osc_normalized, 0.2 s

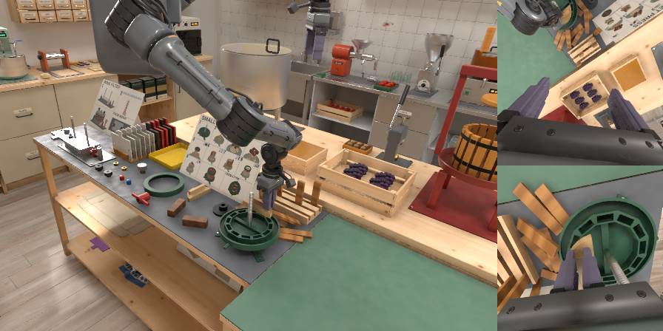R 419 -139 141, -1 0 -100, -69 -72 1, 13. L 546 8 637, 0 0 -100, 0 100 0, 94. Base. Camera 226 -1131 817, 10 88 -46, 99 -9 5

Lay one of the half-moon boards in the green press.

[-0.034, -0.033, -0.059, 0.000, 0.000, 0.000, 1.00, 0.000, 0.000, 0.000, 0.000, 0.000, 0.000, -1.00, 0.000, 0.000, 0.000]
